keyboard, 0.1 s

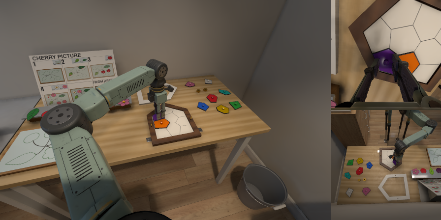R -36 495 536, 0 100 0, 52 0 -86, 32. Base. Camera 530, 0 66 75, 100 0 0

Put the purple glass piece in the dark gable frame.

> r1 s1 x25
